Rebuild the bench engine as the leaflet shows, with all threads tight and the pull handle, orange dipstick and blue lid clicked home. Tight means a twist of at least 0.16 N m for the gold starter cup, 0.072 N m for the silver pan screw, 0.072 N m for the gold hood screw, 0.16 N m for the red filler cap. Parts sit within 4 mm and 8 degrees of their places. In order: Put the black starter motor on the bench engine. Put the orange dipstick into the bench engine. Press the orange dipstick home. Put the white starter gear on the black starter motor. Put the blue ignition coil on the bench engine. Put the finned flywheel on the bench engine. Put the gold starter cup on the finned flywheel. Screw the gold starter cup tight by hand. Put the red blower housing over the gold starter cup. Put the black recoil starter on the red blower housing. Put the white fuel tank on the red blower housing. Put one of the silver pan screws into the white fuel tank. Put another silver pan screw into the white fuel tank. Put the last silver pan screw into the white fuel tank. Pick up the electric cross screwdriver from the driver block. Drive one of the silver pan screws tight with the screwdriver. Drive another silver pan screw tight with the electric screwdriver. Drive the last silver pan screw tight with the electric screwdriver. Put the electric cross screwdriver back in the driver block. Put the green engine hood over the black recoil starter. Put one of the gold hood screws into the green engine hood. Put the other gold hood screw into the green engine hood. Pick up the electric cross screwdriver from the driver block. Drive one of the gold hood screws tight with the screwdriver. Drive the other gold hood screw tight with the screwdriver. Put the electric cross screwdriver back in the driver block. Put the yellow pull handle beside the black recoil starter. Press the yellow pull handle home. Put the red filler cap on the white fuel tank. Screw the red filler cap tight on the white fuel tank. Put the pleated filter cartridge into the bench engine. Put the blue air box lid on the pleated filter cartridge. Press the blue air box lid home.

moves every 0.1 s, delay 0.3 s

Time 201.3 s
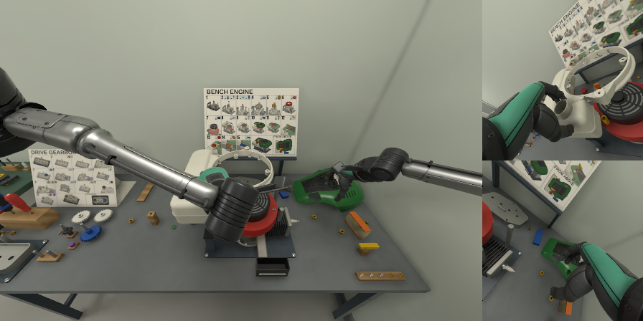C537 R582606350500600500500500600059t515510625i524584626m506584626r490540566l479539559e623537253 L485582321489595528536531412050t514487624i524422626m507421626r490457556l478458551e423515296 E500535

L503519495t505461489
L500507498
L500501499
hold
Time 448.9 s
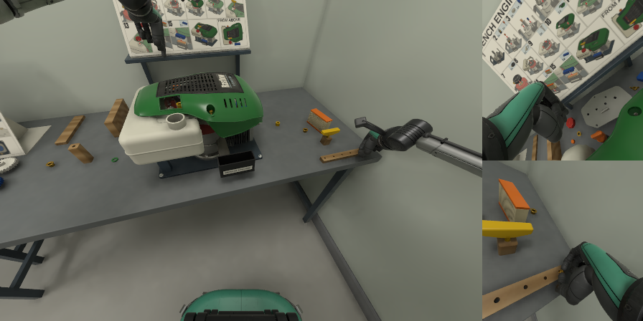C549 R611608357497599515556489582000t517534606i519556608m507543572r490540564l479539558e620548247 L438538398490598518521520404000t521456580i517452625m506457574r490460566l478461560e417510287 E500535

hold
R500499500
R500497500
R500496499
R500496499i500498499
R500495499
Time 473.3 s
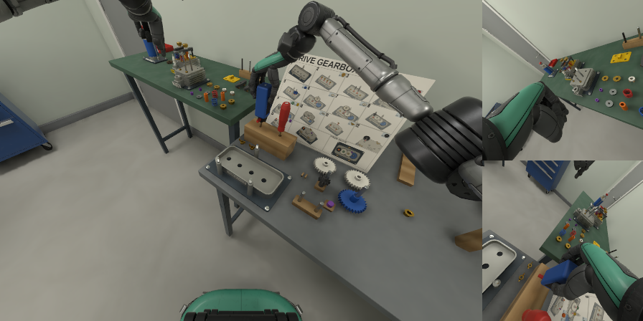C549 R516563375500600500420500560041t515517625i521572625m504573625r488572621l472574609e574539292 L438538398490598518521520404000t521456580i517452625m506457574r490460566l478461560e417510287 E500535

Rt504547482i499477493m500490496r500495499
Rt505548479i499474491m500487495r501493498
Rt505548478i499471490m501484494l500498500
R500498500t504547479r501492498l500497500
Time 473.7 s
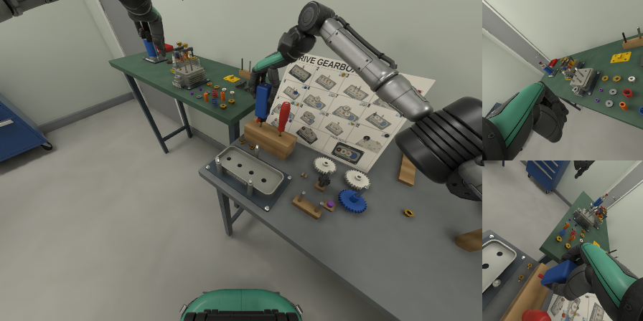C549 R516563375500600500420500560037t516519624i521571625m504571625r487571622l472569609e574539292 L438538398490598518521520404000t521456580i517452625m506457574r490460566l478461560e417510287 E500535

R500489500r500493498 L500497500
R500477500 L500495500
R500461499 L500493499
R499450498e491471502 L500493498
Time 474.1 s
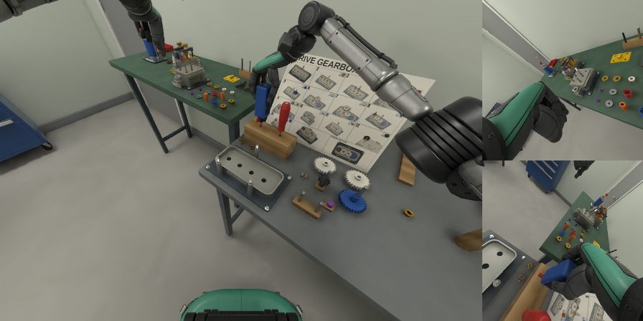C549 R516563375500600500420500560035t517521624i521571625m504571625r488570621l472567609e574539292 L438538398490598518521520404000t521456580i517452625m506457574r490460566l478461560e417510287 E500535

R499445495e492467500 L500491499
R500446491 L500489499
R499448485t502548478 L500486499
R499449480 L500486499
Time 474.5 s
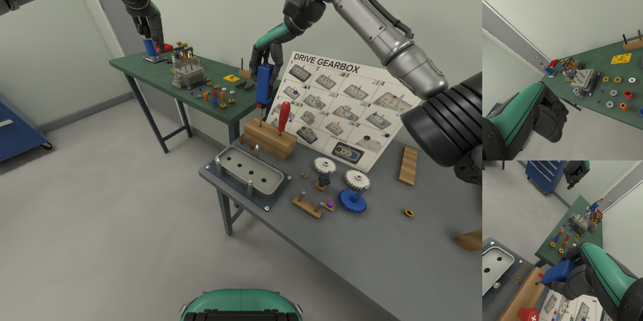C549 R516546375499600500420500560035t517521624i521571625m504571625r487570621l472566609e571531293 L438535398490598518521520404000t521456580i517452625m506457574r490460566l478461560e418509287 E500535

R499450476 L500487499
R499452475 L500488499
R500456477 L500490499
R501461480 L500492500
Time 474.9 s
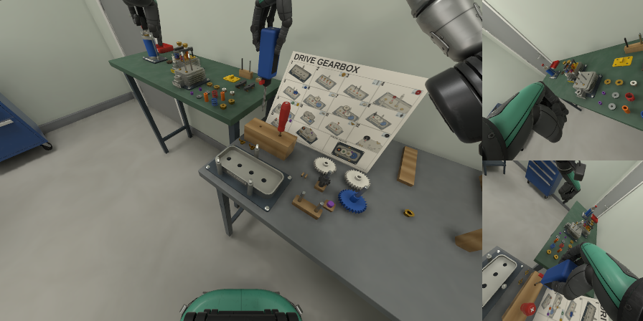C549 R516525368499600500420500560035t517521624i521571625m504571625r487570621l472566609e569520292 L438530398490598518521520404000t521456580i517452625m506457574r490460566l478461560e420508287 E500535

R501472485 L500494500
R501483491 L500495499
R501492496 L500496499
Rt501548478r501493498
